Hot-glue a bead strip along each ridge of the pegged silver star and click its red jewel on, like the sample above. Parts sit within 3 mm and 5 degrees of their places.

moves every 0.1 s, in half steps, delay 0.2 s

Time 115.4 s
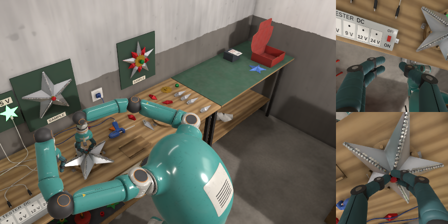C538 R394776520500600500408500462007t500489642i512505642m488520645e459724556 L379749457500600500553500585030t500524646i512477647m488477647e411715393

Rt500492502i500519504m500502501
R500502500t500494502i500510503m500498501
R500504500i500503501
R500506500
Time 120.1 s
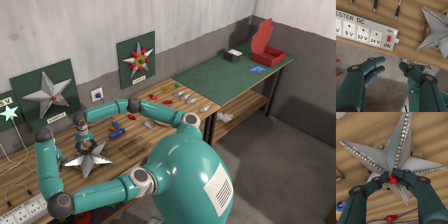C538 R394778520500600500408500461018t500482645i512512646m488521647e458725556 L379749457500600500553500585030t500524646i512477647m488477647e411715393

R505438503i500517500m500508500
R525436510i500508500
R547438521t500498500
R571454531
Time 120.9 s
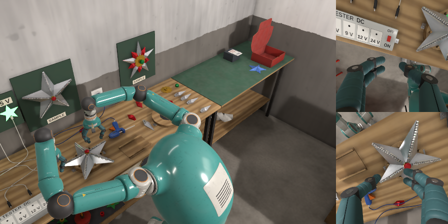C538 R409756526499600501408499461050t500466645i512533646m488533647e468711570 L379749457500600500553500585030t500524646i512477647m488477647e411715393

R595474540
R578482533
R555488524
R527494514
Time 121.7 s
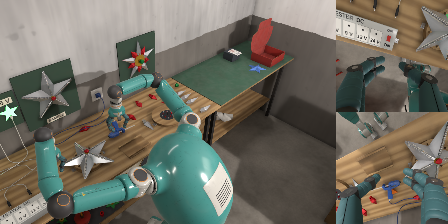C538 R438749539499600500408500461050t500466646i512533646m488533647e487707592 L379749457500600500553500585030t500524646i512477647m488477647e411715393

hold
hold
hold
hold
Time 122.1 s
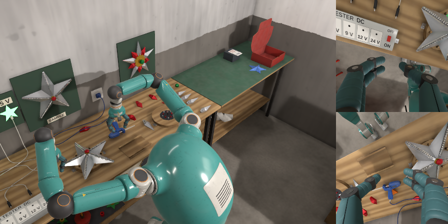C538 R438749539500600501408500461050t500466646i512533646m488533647e487707592 L379749457500600500553500585030t500524646i512477647m488477647e411715393

hold
hold
hold
hold
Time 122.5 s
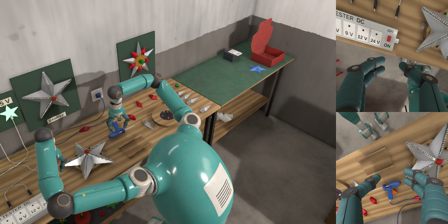C538 R438749539500600501408500461050t500466646i512533646m488533647e487707592 L379749457500600500553500585030t500524646i512477647m488477647e411715393

done
